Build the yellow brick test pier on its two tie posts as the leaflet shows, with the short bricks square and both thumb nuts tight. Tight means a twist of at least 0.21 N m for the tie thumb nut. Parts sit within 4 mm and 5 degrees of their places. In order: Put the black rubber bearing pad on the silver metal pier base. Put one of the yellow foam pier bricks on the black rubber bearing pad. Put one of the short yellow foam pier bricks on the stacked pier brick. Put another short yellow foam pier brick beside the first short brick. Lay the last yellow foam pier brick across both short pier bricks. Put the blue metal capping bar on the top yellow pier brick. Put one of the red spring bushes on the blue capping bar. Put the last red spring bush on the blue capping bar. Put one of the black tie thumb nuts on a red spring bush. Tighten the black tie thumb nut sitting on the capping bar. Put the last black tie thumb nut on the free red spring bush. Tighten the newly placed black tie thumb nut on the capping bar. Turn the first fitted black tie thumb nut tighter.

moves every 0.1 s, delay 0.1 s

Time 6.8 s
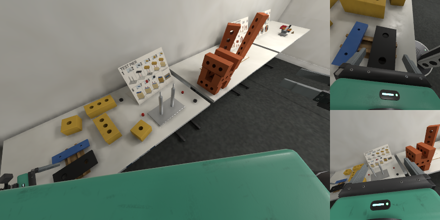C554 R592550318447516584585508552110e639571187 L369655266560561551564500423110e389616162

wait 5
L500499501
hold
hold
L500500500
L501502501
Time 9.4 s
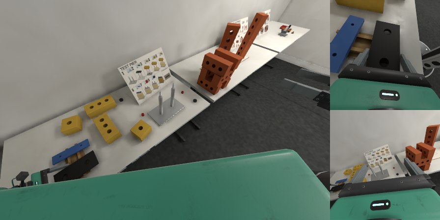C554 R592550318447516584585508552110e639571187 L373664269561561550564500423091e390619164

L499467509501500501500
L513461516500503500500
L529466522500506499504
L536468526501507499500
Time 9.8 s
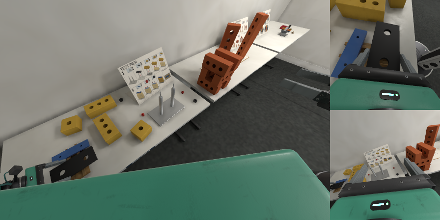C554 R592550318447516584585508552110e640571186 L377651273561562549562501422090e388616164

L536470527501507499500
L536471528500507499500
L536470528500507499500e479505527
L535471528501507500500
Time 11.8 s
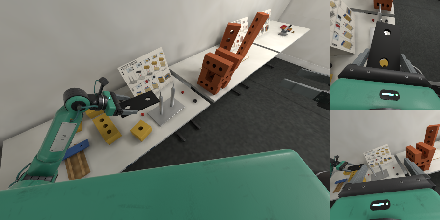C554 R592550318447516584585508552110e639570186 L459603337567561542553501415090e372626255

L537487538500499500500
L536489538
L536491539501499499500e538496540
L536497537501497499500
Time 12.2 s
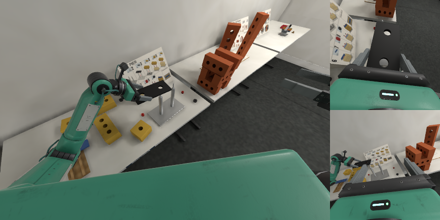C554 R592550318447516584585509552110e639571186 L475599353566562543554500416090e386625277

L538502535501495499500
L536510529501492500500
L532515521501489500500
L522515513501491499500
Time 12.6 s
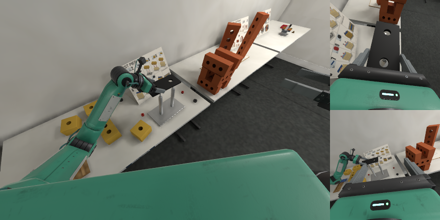C554 R592550318447516584585509552110e639571185 L490602367562562549562501421090e401624288

L512511507501495499500
L505506503
L501502500500499500500
hold
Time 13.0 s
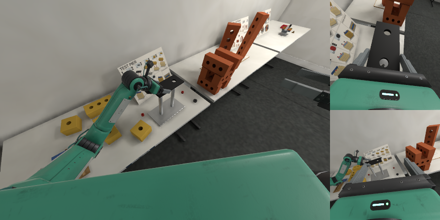C554 R592550318447516584585508552110e639571185 L495606370558561553567501426090e408627289

hold
L500498499501500499500
hold
L498504498
L497515497501500498500
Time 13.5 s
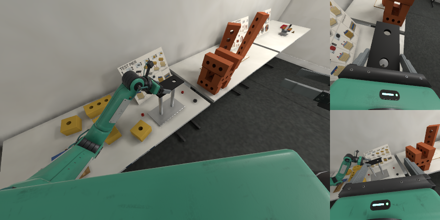C554 R592550318447516584585509552110e639571185 L495606370558561554567501426090e408627289

L497524496e499514482
L498527497
L500524499
L500520499
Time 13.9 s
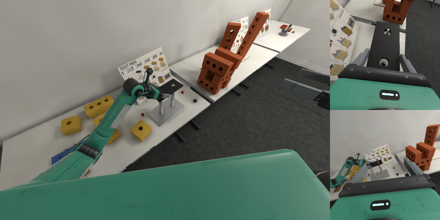C554 R592550318447516584585508552110e639571186 L495616370559560554567500426090e407632283

L499518499
L499518499
L499524499
L499533498
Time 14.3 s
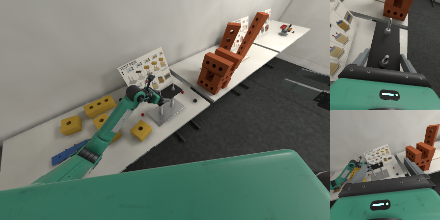C554 R592550318447516584585509552110e639571186 L495624370559560554567500426090e407634278

L499538499
L499539499
L499539499
L499540499
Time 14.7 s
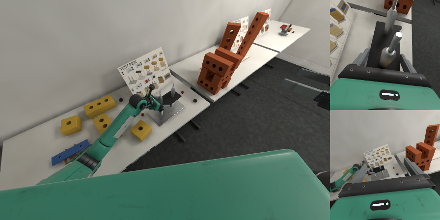C554 R592550318447516584585509552110e639571186 L495640370559559554567500426090e406638272

L499538499
L499537499e505507488
L499530499
L499522499
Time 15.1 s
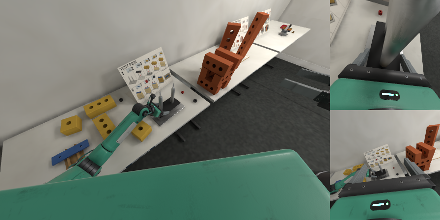C554 R592550318447516584585509552110e639571186 L495658370559560554567500426090e407641267

L499512499
L500505499
hold
hold
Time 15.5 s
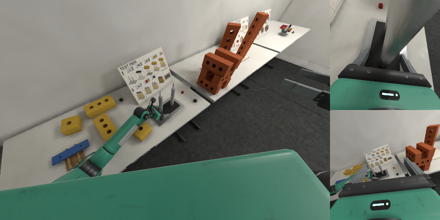C554 R592550318447516584585508552110e639571186 L495664370559559554567500426090e408642265

L500501499500500500520
hold
hold
hold
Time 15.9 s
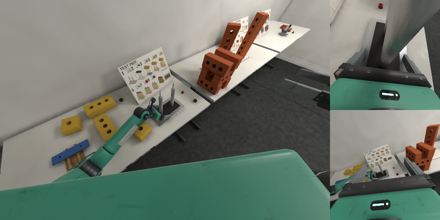C554 R592550318447516584585509552110e639571186 L495664370560559554567500426110e408642265

L494495494
L486485487
L476475486500501500500
L467472489
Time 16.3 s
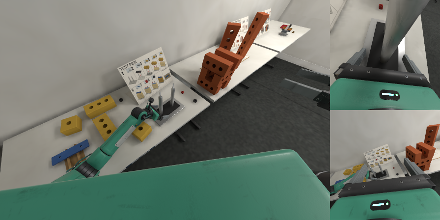C554 R592550318447516584585509552110e639571186 L491660367560559554567500426110e405642263

L459472495500501500500
L455474499500502499500
L451476501
L451479501500502499500
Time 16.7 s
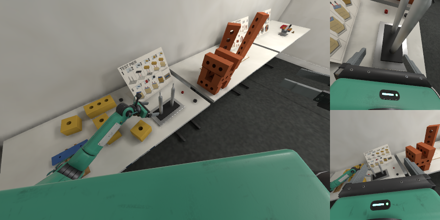C554 R592550318447516584585509552110e639571186 L473649365561559553566500425110e391637261

L448481501501502500500
L448484501501502500500
L447489500501503499500
L447494500501503499500e474484486
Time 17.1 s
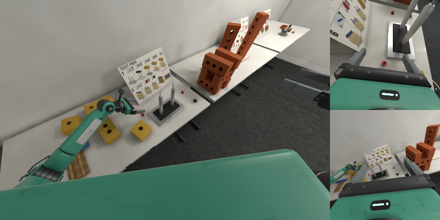C554 R592550318447516584585508552110e639571186 L452642366563558552563501423110e375628258

L446497501e478486486
L447499501500502500500e481486488
L446498503
L447498506500500499500
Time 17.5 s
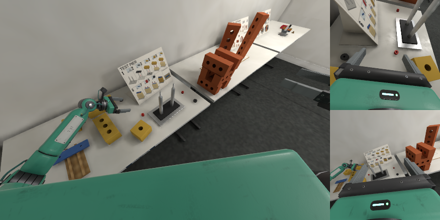C554 R592550318447516584585508552110e639571186 L429641367565558550561501421110e365621252

L447497507501499499500
L447497508
L447499508501499500500
L448501508500498500500
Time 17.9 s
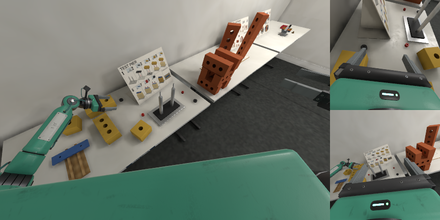C554 R592550318447516584585508552110e639571186 L406640370565556551561501421110e360616250

L447505506500499499500
L448509504
L450511503501500500500
L455511502
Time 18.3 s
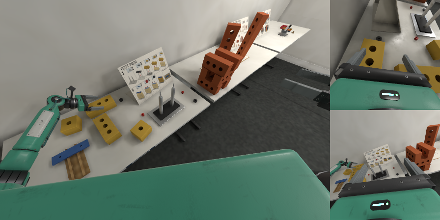C554 R592550318447516584585508552110e639571186 L383643373565556552562500421110e358613251

L462511501
L474507500500500500500
L484504500
L494501500
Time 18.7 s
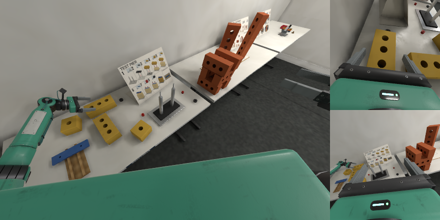C554 R592550318447516584585508552110e639571186 L369647373566555552562500421110e358611255

hold
hold
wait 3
L500498498
hold
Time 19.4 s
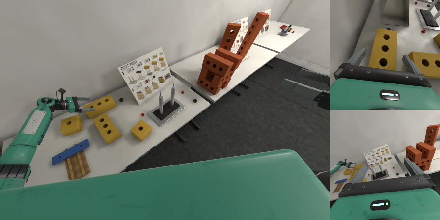C554 R592550318447516584585508552110e639571186 L368648373565555552562501421110e358611256

hold
L501499499
hold
L501501500
L503510502501501500500
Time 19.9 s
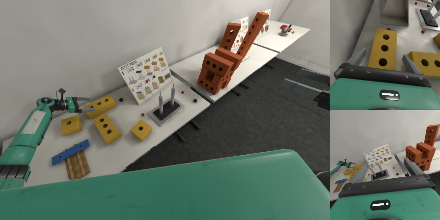C554 R592550318447516584585508552110e639571186 L368647373565555552562501421110e358611255

L506520504
L507524504
L506522503
L504518502
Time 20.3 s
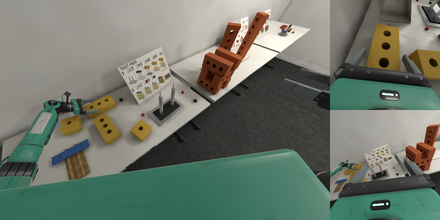C554 R592550318447516584585508552110e639571186 L370656375566555551561501421110e361614258

L503513501
L502507500
hold
hold
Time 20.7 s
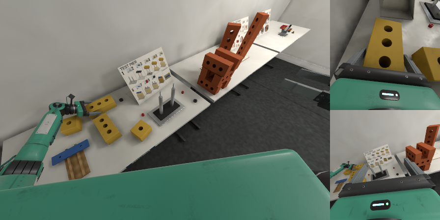C554 R592550318447516584585508552110e639571186 L371661375566555552561501421110e363616260

L500499500500500500475
Le504503501
hold
hold
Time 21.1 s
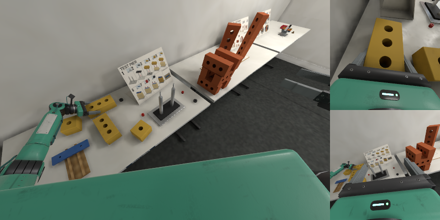C554 R592550318447516584585508552110e639571186 L371661376566555552561501421090e364616260

L501496499
L502483499
L505467498
L515459495501501500500
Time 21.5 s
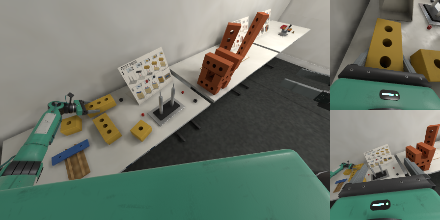C554 R592550318447516584585508552110e639571186 L372656376566555551561501421086e363616259

L528458491
L534460490500502499500
L537460490500503499500
L537460491
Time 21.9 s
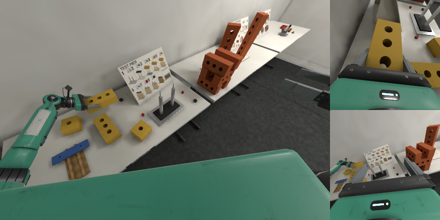C554 R592550318447516584585508552110e639571186 L383639372567555550559501420086e358612253

L537461491500502500500
L538463492
L540464495500502499500
L542465498e503499511
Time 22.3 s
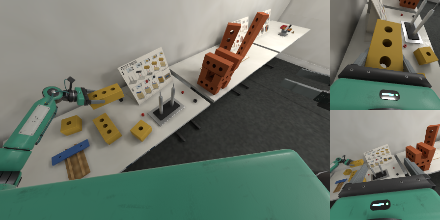C554 R592550318447516584585508552110e639571186 L400623369568555549558501418086e355609251

L543468501
L544471504500499500500
L546474507
L547477511500498500500
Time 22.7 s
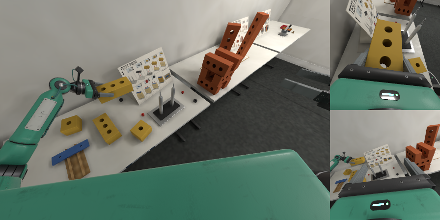C554 R592550318447516584585508552110e639571186 L418610370568555549558501418086e356608257

L547480512
L548481509501497499500
L548481505501497499500
L548481498500497500500e521505524
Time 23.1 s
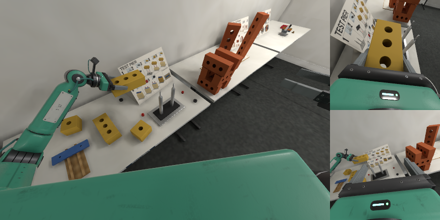C554 R592550318447516584585508552110e639571186 L439602375566555551561501421087e363609269

L548480492500497500500
L547482486500497500500
L547483482501497500500
L547487483501497499500
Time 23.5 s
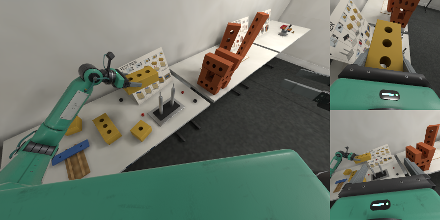C554 R592550318447516584585508552110e639571185 L460595371564555554564501423086e371610279

L549491487500498499500
L550499494
L549505501500499500500
L546510505
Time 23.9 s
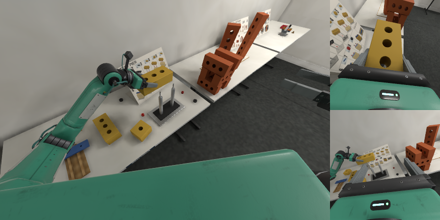C554 R592550318447516584585508552110e639571186 L481593368563555556566500425086e383613288

L538511506
L525510504
L513508501
L504504500
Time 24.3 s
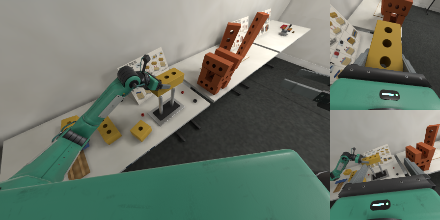C554 R592550318447516584585509552110e639571185 L496598370562555556567500426086e395616294

L500501499
hold
hold
hold
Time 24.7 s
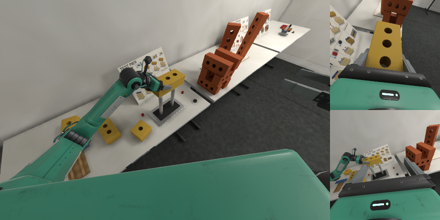C554 R592550318447516584585508552110e639571185 L496599370562555556567500426086e396616294

hold
hold
L498498498
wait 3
L499510500502499498500
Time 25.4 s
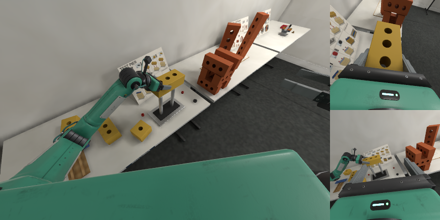C554 R592550318447516584585509552110e639571185 L496598370562554556567500426086e396616294

L498521501503499496500
L498527500
L498527500
L499525499501500499500
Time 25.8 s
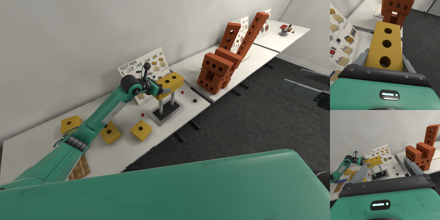C554 R592550318447516584585508552110e639571186 L496606371564551558567500426087e395621289

L499520499
L500517499
L499520499
L499529499
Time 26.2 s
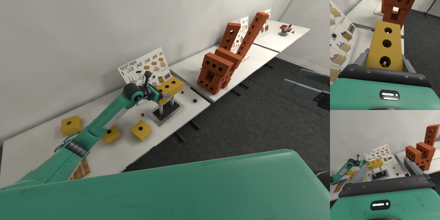C554 R592550318447516584585508552110e639571186 L496615371564550558567500426086e395625284

L499536499500500500493
L499540499
L499541499500500501492
L499551499498500501491
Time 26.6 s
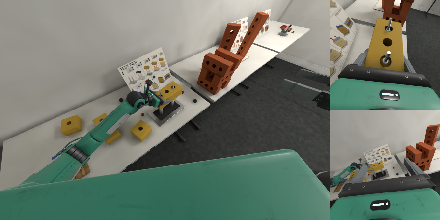C554 R592550318447516584585508552110e639571186 L496627371564549559567501426088e395629279

L500564500
L500502504500500500500
hold
L504491508502500499500
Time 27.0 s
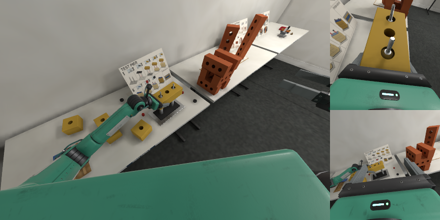C553 R592550319447515584585508552110e639571188 L495633372563551558567501426091e395630279

hold
hold
hold
hold
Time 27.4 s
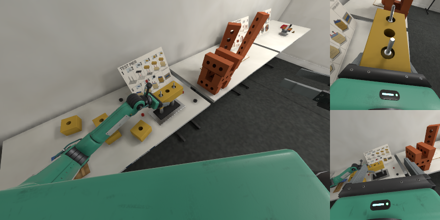C554 R592550318447516584585509552110e639571185 L495632371564551558567501425092e395630277

L502492501500499499500
L501493501499500500500
hold
hold
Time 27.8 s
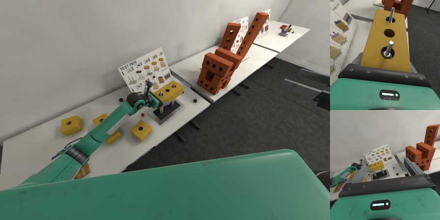C554 R592550318447516584585508552110e639571186 L495631371563552557567501425092e395629279

L501500501
L501503501
L501506501
L501507501
